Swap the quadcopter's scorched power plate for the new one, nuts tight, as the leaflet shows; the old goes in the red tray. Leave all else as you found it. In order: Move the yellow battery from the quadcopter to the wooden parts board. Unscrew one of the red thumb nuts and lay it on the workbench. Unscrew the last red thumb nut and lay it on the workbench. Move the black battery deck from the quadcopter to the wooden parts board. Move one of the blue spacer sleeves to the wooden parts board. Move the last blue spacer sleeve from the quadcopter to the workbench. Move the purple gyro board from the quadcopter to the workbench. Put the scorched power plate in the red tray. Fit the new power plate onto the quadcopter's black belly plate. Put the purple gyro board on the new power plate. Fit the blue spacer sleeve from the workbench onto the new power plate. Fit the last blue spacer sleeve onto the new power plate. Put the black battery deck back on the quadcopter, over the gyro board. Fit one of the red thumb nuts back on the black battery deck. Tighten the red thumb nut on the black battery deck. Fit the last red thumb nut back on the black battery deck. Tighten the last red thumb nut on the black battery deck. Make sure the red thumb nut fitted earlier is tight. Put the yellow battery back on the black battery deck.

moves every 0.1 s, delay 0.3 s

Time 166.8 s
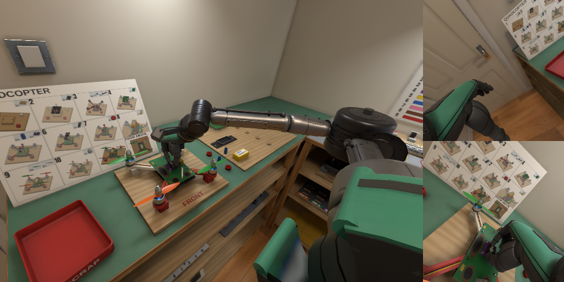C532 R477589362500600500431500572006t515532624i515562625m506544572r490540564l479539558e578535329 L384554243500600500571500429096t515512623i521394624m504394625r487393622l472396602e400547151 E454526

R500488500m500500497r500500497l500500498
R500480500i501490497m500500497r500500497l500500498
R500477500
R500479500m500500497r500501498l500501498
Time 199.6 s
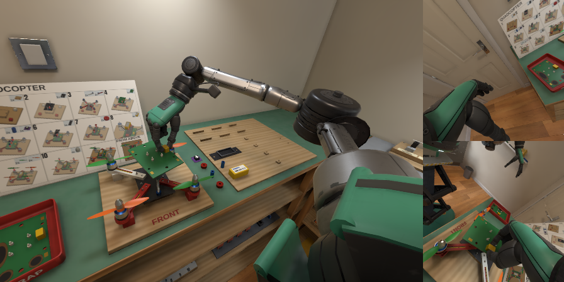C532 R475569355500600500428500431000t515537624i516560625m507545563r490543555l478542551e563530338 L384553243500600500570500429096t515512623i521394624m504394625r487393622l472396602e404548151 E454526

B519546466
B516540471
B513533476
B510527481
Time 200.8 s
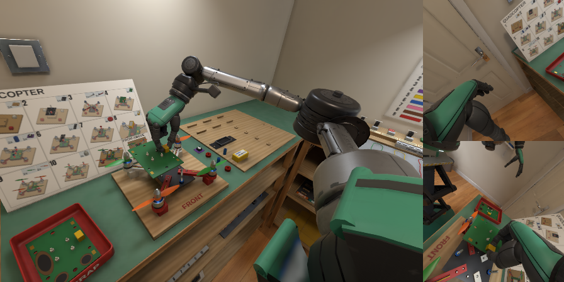C532 R475569355500600500428500431000t515537624i516560625m507545563r490543555l478542551e562530335 L384553243500600500570500429096t515512623i521394624m504394625r487393622l472396602e399548151 E454526

hold
hold
R498500501498500502500
R494501501497501503500
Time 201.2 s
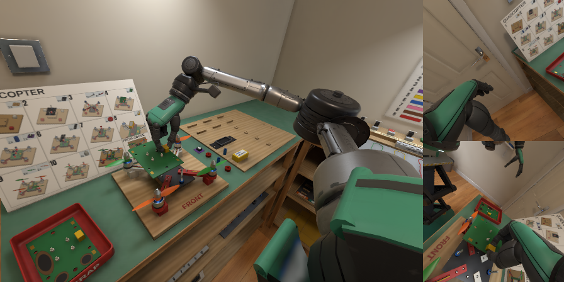C532 R475569355500600500428500431000t515537624i516560625m507545563r490543555l478542551e562530335 L384553243500600500571500429096t515512623i521394624m504394625r487393622l472396602e400548151 E454526

R494505501497501503500
R497508500498500502500
R499508500
R499504500499500501500
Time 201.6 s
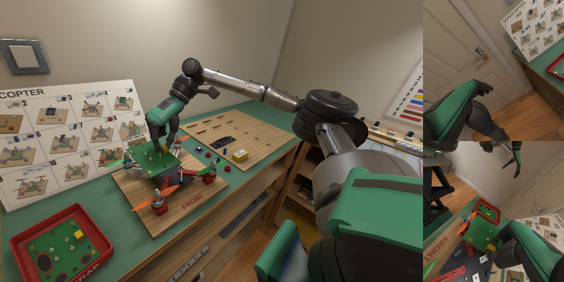C532 R473569356497600497427496432000t515537624i516560625m507545563r490543555l478542551e562530336 L384553243500600500571500429096t515512623i521394624m504394625r487393622l472396602e400548151 E454526

R499502500
hold
hold
hold
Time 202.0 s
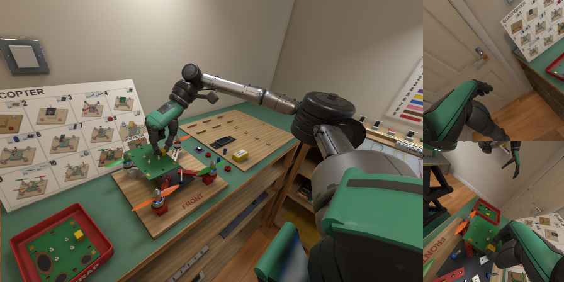C532 R472572356495600495427493432000t515537624i516560625m507545563r490543555l478542551e561531336 L384553243500600500571500429096t515512623i521394624m504394625r487393622l472396602e400548151 E454526

hold
R505501505
R511503511
R519505518t502511496i502487495m500501500
R523506523
R520509521
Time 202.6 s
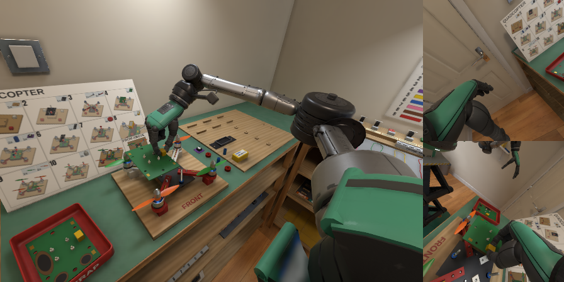C532 R473573357495600495427493432000t515537624i516560625m507545563r490543555l478542551e561531336 L384553243500600500571500429096t515512623i521394624m504394625r487393622l472396602e400548151 E454526

R514512514
R507510506
R502507502
R500505500
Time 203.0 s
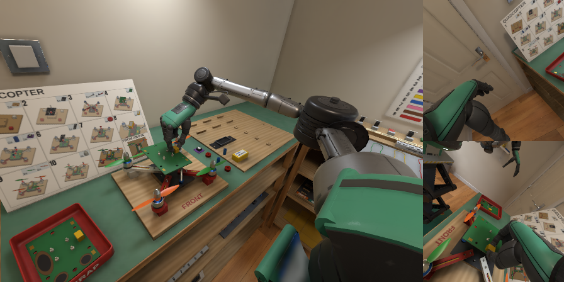C532 R481576365495600495427493432001t515536624i516559625m507545563r490543555l478542551e563533335 L384553243500600500570500429096t515512623i521394624m504394625r487393622l472396602e400548151 E454526

R500504500
hold
R500501500
hold
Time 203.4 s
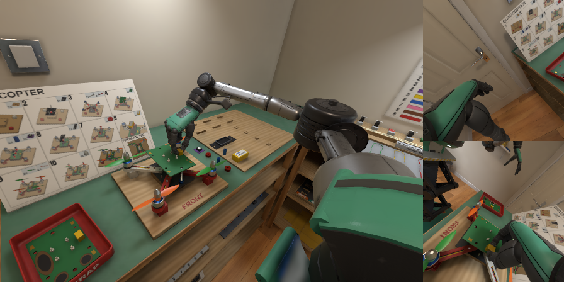C532 R483579367495600495427493432001t515536624i516559625m507545563r490543555l478542551e564534335 L384553243500600500571500429096t515512623i521394624m504394625r487393622l472396602e400548151 E454526

hold
R500507499
R500514499e500500500
R501520500
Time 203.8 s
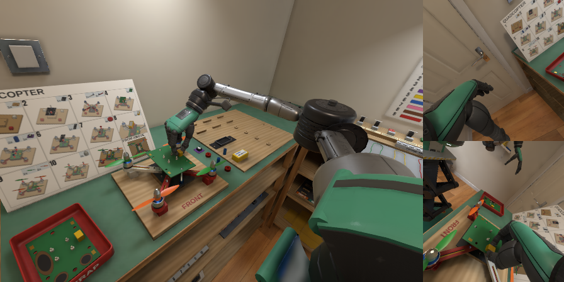C532 R483580367495600495427493432001t515536624i516559625m507545563r490543555l478542551e563534335 L384553243500600500571500429096t515512623i521394624m504394625r487393622l472396602e400548151 E454526

R501519500
R500516500
R500508500
R500503500
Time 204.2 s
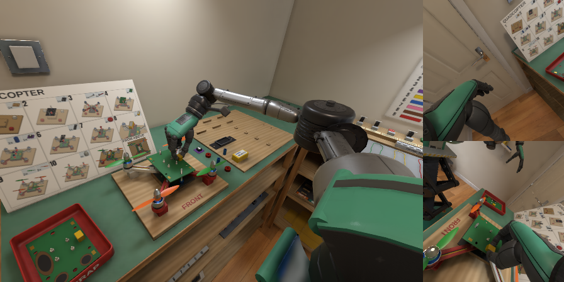C532 R483586367495600495427493432001t515536624i516559625m507545563r490543555l478542551e563535335 L384554243500600500571500429096t515512623i521394624m504394625r487393622l472396602e400548151 E454526

R500501500
hold
hold
Rt501509497i501491497
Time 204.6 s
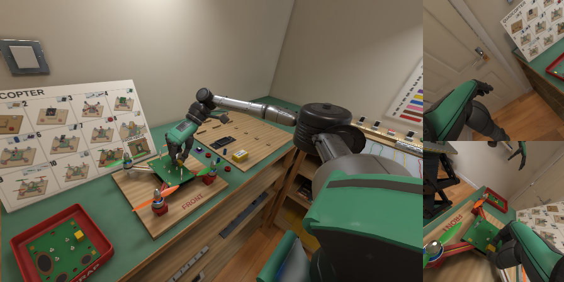C532 R483590367495600495427493432001t515536624i516559625m507545563r490543555l478542551e563536335 L384554243500600500571500429096t515512623i521394624m504394625r487393622l472396602e400548151 E454526

Rt500503499i500497499
Rt500499500i500501500
Rt500499500i500501500
Rt500498500i500501500
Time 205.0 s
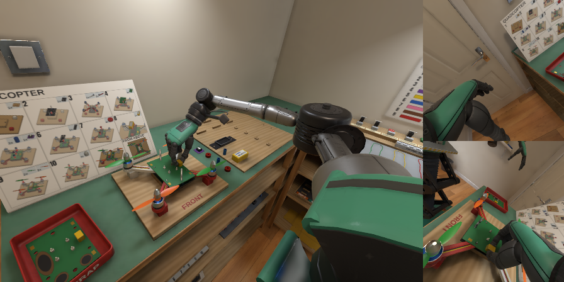C532 R483590367495600495427493432001t515536624i516559625m507545563r490543555l478542551e563536336 L384554243500600500571500429096t515512623i521394624m504394625r487393622l472396602e400548151 E454526

Rt500497500i500502500
Rt500493500i500506500m500499502r500499501l500499501
Rt500493500i499506500m500501504r500499502l501497503
Ri499504500m500500505r500499505l500499504
Rm500499507r500499504l501498504
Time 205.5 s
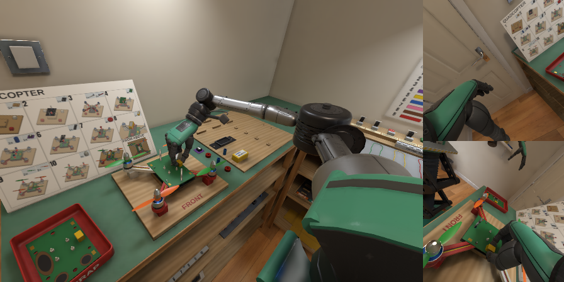C532 R483590367495600495427493432005t515533624i516562625m507545563r490543555l478542551e563536336 L384554243500600500571500429096t515512623i521394624m504394625r487393622l472396602e400548151 E454526

Rm499498506r500499506l501499506
Rm499500503r500499505l501499504
R500497499m500500502r500499505
R500491499m500500502r500500502l500500501
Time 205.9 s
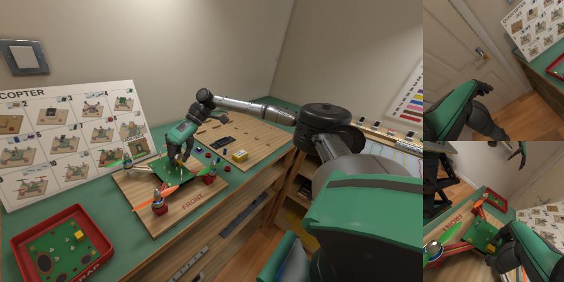C532 R483590367495600495427493432014t515527624i515568625m507545568r490541560l478540554e563536336 L384554243500600500571500429096t515512623i521394624m504394625r487393622l472396602e400548151 E454526

R501483500m500500502r500500501l500500501
R501471501m500500502
R501462503500503499500
R504469513501514499500
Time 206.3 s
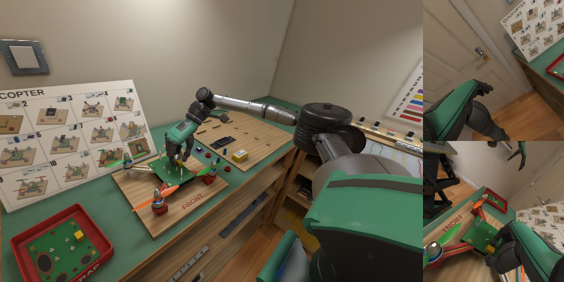C532 R483589367495600495427493432014t515527624i515568625m506544572r490540566l479539559e563536335 L384554243500600500571500429096t515512623i521394624m504394625r487393622l472396602e400548151 E454526

R509483524501525499500
R512493530500530499500
R512498531500531499500e516498494
R511501530501531498500e515498493
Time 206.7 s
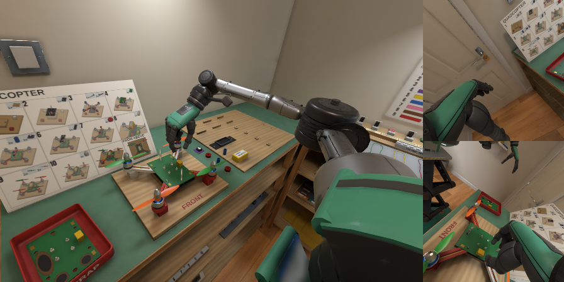C532 R484576369496600496422494438014t515527624i515568625m506544574r490540566l478539559e565534335 L384554243500600500571500429096t515512623i521394624m504394625r487393622l472396602e400548151 E454526

R511501530501531498500e513501494
R511502530501532499500e512501495
R511505530501532499500
R511507530501531498500
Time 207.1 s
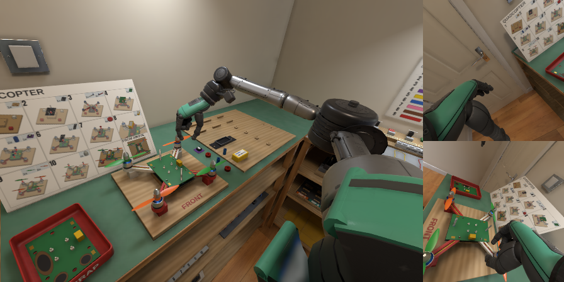C532 R488574382496600498403496478014t515527624i515568625m506544574r490540566l478539559e571533332 L384553243500600500570500429096t515512623i521394624m504394625r487393622l472396602e400548151 E454526

R511509530501531498500
R511514531501532498500
R510521529501530498500
R508531523500524499500
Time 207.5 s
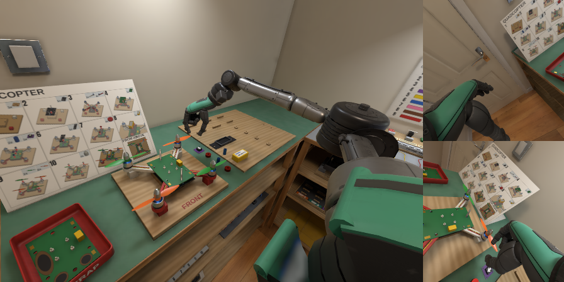C532 R493576395498600499403498524014t515527624i515568625m506544574r490540566l478539559e575533330 L384553243500600500571500429096t515512623i521394624m504394625r487393622l472396602e400548151 E454526

R506537516500517499500
R504531510501511499500
R502520505
R500510501501502500500
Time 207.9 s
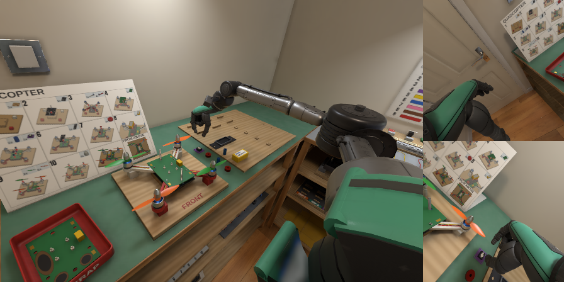C532 R498585406499600500421500561014t515527624i515568625m506544574r490540566l478539559e574535331 L384553243500600500571500429096t515512623i521394624m504394625r487393622l472396602e400548151 E454526

R500505500
R501503500500501500500
hold
hold
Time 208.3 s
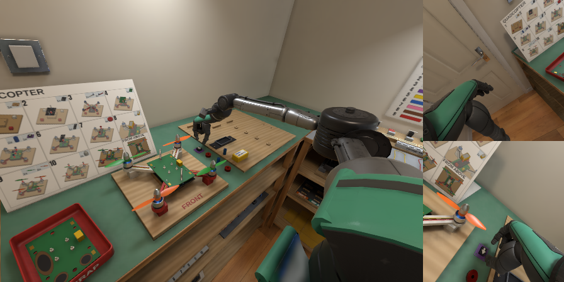C532 R499594409500600500428500569014t515527624i515568625m506544574r490540566l478539559e573536331 L384553243500600500571500429096t515512623i521394624m504394625r487393622l472396602e400548151 E454526

hold
hold
R498505500t500495500i500505500
R498511501500501500500e495498503
R498517501
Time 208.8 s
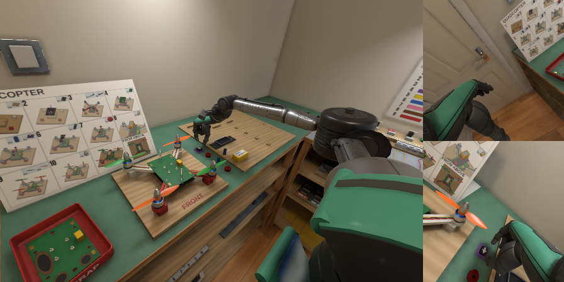C532 R499595409500600500429500570014t515527624i515568625m506544574r490540566l478539559e573536331 L384553243500600500571500429096t515512623i521394624m504394625r487393622l472396602e400548151 E454526

R500518501i500501500
R501516499
R500510500
hold
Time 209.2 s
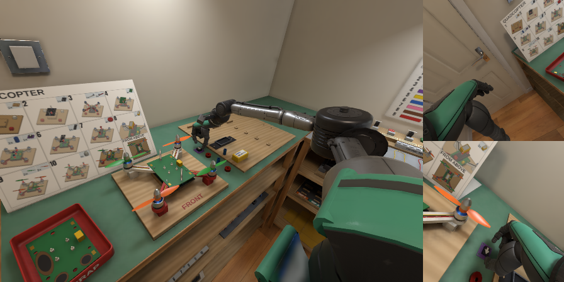C532 R498600410500600500429500571021t515522624i515572625m506544574r490540566l478539559e572536332 L384554243500600500571500429096t515512623i521394624m504394625r487393622l472396602e400548151 E454526

R500502500
hold
hold
hold
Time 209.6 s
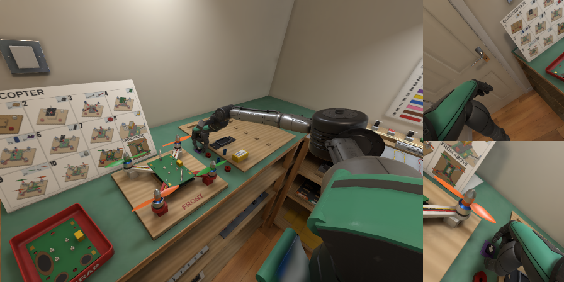C532 R498604410500600500429500571021t515522624i515572625m506544574r490540566l478539559e571537333 L384554243500600500571500429096t515512623i521394624m504394625r487393622l472396602e400548151 E454526

Rt500505500i500495500
Rt500511500i500490500
Rt500511500i500489500
Rt500505500i500493500
Rt501503499i501496499m500500499
Rt501506498i501493498m500500497r500500497l501501498
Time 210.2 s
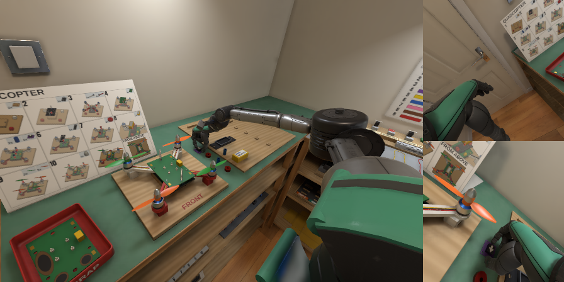C532 R498604410500600500429500571014t515526624i515568625m506544574r490540566l478539559e571537333 L384554243500600500571500429096t515512623i521394624m504394625r487393622l472396602e400548151 E454526

R500498500t501507498i501492497
R500494500i501493498m500500497r500500497l501500497
R500488500t500507498i501493498m500500497r500500497l500500498
R500483500t500509498i501493498m500500497l500500498
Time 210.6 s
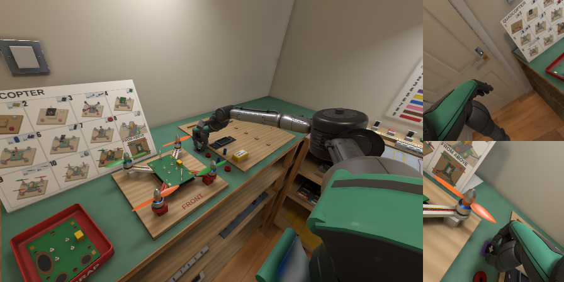C532 R498604410500600500429500571008t515530624i515563625m507544573r490540565l479539559e571537333 L384554243500600500571500429096t515512623i521394624m504394625r487393622l472396602e400548151 E454526

R500484499t501510498i501492498m500500497r500500497l500500498
R500491500t501511497i501490497m500500497l500501498
Rt502512497i502488497m500500497r500501498l501501498
hold
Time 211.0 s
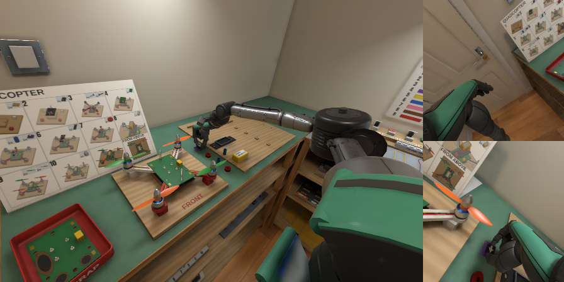C532 R498600410500600500429500571007t515531624i515562625m507544569r490540561l479540556e572537332 L384554243500600500571500429096t515512623i521394624m504394625r487393622l472396602e400548151 E454526

Rm500500497r500501498l500501498
R500495500
R500488500
R500476499t501512496i502488496m500501499r500501499l500501499
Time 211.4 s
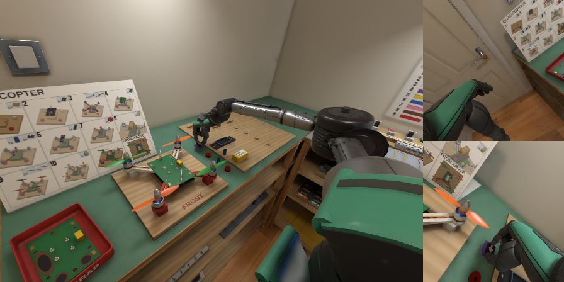C532 R498598410500600500429500571006t515532624i516562625m507544566r490541559l479541553e572536332 L384554243500600500571500429096t515512623i521394624m504394625r487393622l472396602e400548151 E454526

R499463498
R495456490
R490458477r499501499
R485468464500501500500
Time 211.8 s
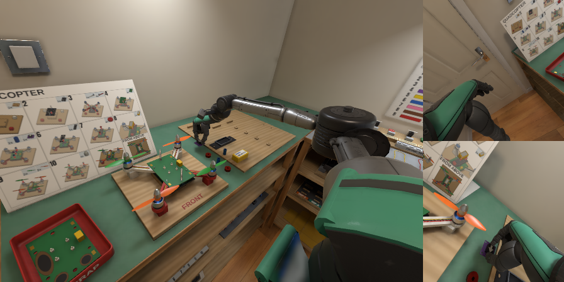C532 R498593410500600500429500571006t515532624i516562625m507544564r490541557l478542552e573536332 L384554243500600500571500429096t515512623i521394624m504394625r487393622l472396602e400548151 E454526

R481481455
R479492450
R478498449499501500500
R478502448
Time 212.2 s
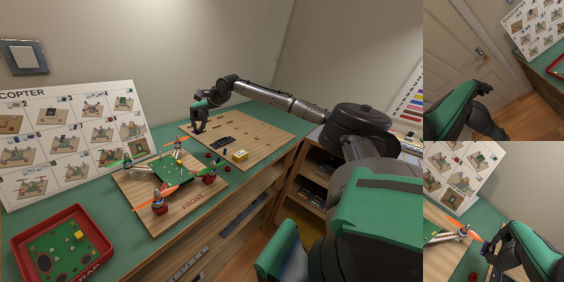C532 R494576401499600501430499571007t515531624i516561625m507545563r490543556l478542551e576534330 L384554243500600500571500429096t515512623i521394624m504394625r487393622l472396602e400548151 E454526

R477504448500501500500
R479507451500501500500e499497502
R481513456e496497503
R486515468e495499504
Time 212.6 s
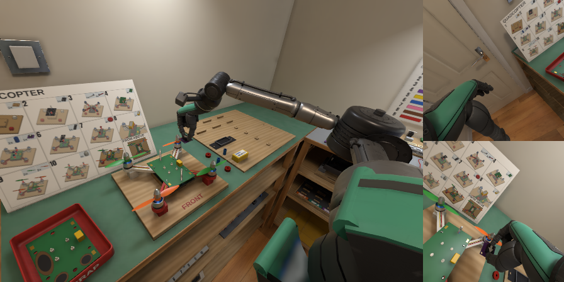C532 R485575380499600501431499572007t515531624i516561625m507545563r490543556l478542551e580534328 L384554243500600500571500429096t515512623i521394624m504394625r487393622l472396602e400548151 E454526

R493516483e497501502
R498511495
R500508498
R501505499
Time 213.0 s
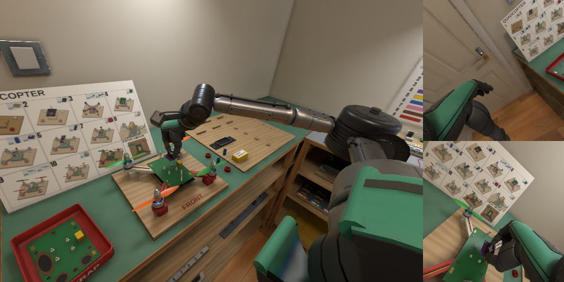C532 R477580362500600501432499573007t515531624i516561625m507545563r490543556l478542551e579534329 L384554243500600500571500429096t515512623i521394624m504394625r487393622l472396602e400548152 E454526

hold
R500500500
hold
R500500500
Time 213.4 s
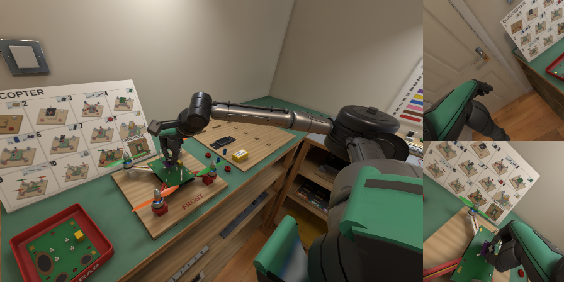C532 R477583360499600501432499573007t515531624i516561625m507545563r490543556l478542551e578534328 L384553243500600500570500429096t515512623i521394624m504394625r487393622l472396602e400548151 E454526

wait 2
R501504500501501501500
R501509500
R501510500
R500507500
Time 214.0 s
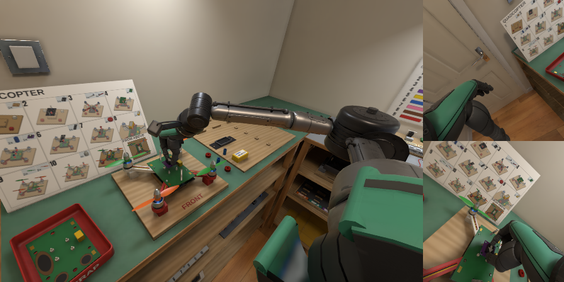C532 R477584360499600501432499573007t515531624i516561625m507545563r490543556l478542551e578534329 L384554243500600500571500429096t515512623i521394624m504394625r487393622l472396602e400548151 E454526

R500505500
R500505500
hold
hold
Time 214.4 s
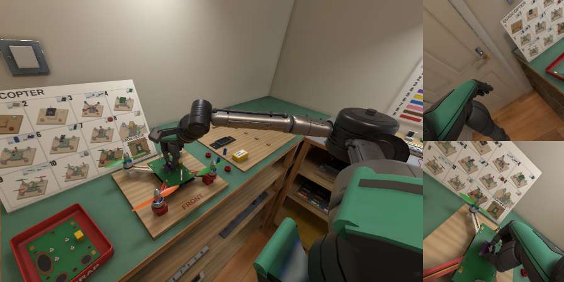C532 R477587360499600502432498573007t515531624i516561625m507545563r490543556l478542551e579535328 L384554243500600500571500429096t515512623i521394624m504394625r487393622l472396602e400548151 E454526

hold
R501502500
R501500500
hold
R501499501
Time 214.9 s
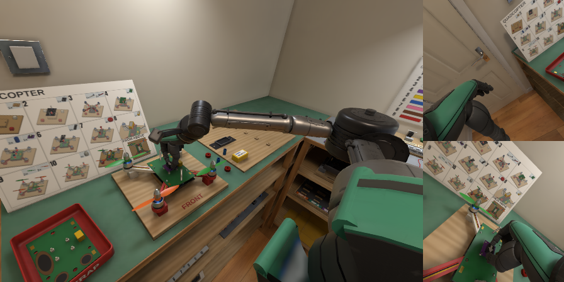C532 R477587361498600502432498573007t515532624i516561625m507545563r490543556l478542551e579535329 L384554243500600500571500429096t515512623i521394624m504394625r487393622l472396602e400548151 E454526

R500499501
R499499501
R498499500
R498500499
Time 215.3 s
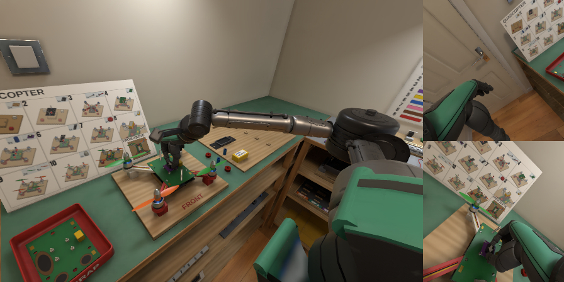C532 R477587361499600501432498573007t515532624i516561625m507545563r490543556l478542551e579535328 L384553243500600500571500429096t515512623i521394624m504394625r487393622l472396602e400548151 E454526

R499500498
R501500497
R502500498
R502500499
